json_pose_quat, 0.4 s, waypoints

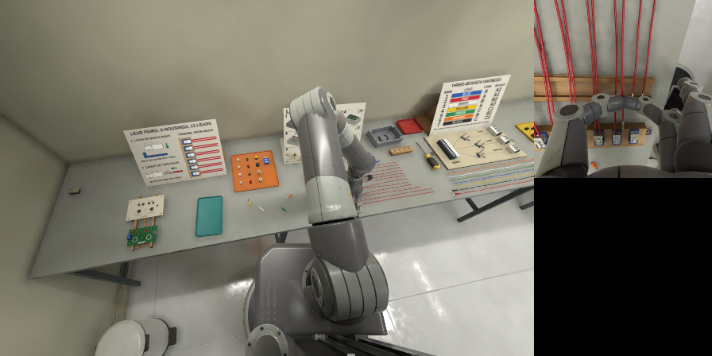R 486 -216 33, -8 -3 -100, -98 -19 8, 0, tips 0 -9 158, 30 98 175, 0 8 161, -30 100 175. Base. Camera 9 157 986, 53 0 -85, 1 -100 0
{"arm": {"position": [0.486, -0.216, 0.033], "rotation": [0.038, 0.770, -0.636, -0.019], "gripper": 0.000, "thumb": [0.000, -0.009, 0.158], "index": [0.030, 0.098, 0.175], "middle": [0.000, 0.008, 0.161], "ring": [-0.030, 0.100, 0.175]}, "base": [0.000, 0.000, 0.000]}

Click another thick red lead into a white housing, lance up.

{"arm": {"position": [0.494, -0.213, 0.033], "thumb": [0.000, 0.007, 0.146], "index": [0.030, 0.096, 0.176], "middle": [0.000, -0.020, 0.140], "ring": [-0.030, 0.099, 0.175]}}
